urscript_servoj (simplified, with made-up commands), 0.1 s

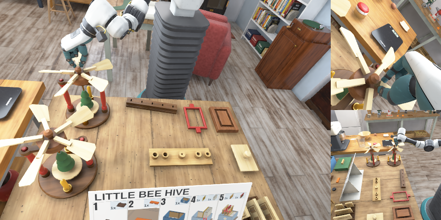R joints 49 31 59 -15 -95 56, 514 -604 266, -7 -4 -100, 13 -99 3, 1, tips 15 35 124, 16 57 126, 6 46 63, -10 43 56, -22 42 51. Torso joints 396. Base. Camera 1149 -486 714, -61 28 -74, 24 96 17
servoj([0.8632, 0.5468, 1.0365, -0.2630, -1.6585, 0.9756])
rq_move(252)
set_thumb([0.015, 0.035, 0.124])
set_index([0.016, 0.057, 0.126])
set_middle([0.006, 0.046, 0.063])
set_ring([-0.010, 0.043, 0.056])
set_little([-0.022, 0.042, 0.051])
set_torso([0.396])
set_base([0.000, 0.000, 0.0000])

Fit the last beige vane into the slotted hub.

servoj([0.8611, 0.5463, 1.0320, -0.2617, -1.6543, 0.9777])
rq_move(255)
set_thumb([0.017, 0.049, 0.120])
set_index([0.018, 0.043, 0.120])
set_middle([0.006, 0.045, 0.062])
set_base([0.000, 0.000, -0.0001])
